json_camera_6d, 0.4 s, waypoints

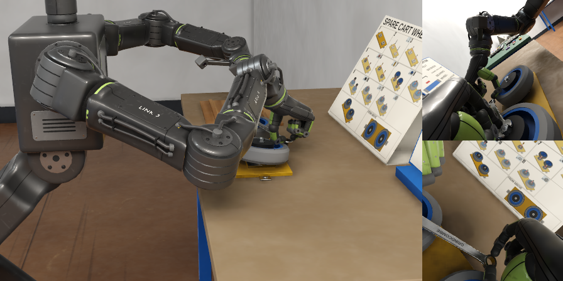R 173 7 1523, 0 89 46, 86 -24 45, 6, tips 19 32 106, 19 61 109, 6 45 63, -10 43 56, -22 41 51. L 101 -62 1629, 14 97 -20, -21 23 95, 0, tips 21 -44 80, 18 -45 123, 6 -44 75, -10 -41 66, -22 -39 60. Base. Camera 508, -2 -95 -31
{"right": {"position": [0.173, 0.007, 1.523], "rotation": [-0.505, -0.401, 0.764, 0.863, -0.235, 0.447], "gripper": 0.006, "thumb": [0.019, 0.032, 0.106], "index": [0.019, 0.061, 0.109], "middle": [0.006, 0.045, 0.063], "ring": [-0.010, 0.043, 0.056], "little": [-0.022, 0.041, 0.051]}, "left": {"position": [0.101, -0.062, 1.629], "rotation": [-0.966, 0.093, -0.241, -0.215, 0.226, 0.950], "gripper": 0.000, "thumb": [0.021, -0.044, 0.080], "index": [0.018, -0.045, 0.123], "middle": [0.006, -0.044, 0.075], "ring": [-0.010, -0.041, 0.066], "little": [-0.022, -0.039, 0.060]}, "base": [0.000, 0.000, 0.000]}

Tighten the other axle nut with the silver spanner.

{"right": {"position": [0.171, 0.014, 1.525], "rotation": [-0.504, -0.398, 0.766, 0.863, -0.233, 0.447], "gripper": 0.017, "thumb": [0.018, 0.023, 0.107], "index": [0.017, 0.071, 0.109], "middle": [0.006, 0.044, 0.066], "ring": [-0.010, 0.042, 0.058], "little": [-0.022, 0.040, 0.052]}, "left": {"position": [0.099, -0.058, 1.630], "rotation": [-0.968, 0.087, -0.237, -0.214, 0.220, 0.952], "gripper": 0.000, "thumb": [0.021, -0.044, 0.080], "index": [0.020, -0.035, 0.119], "middle": [0.006, -0.044, 0.075], "ring": [-0.010, -0.041, 0.066], "little": [-0.022, -0.039, 0.060]}, "base": [0.000, 0.000, 0.000]}
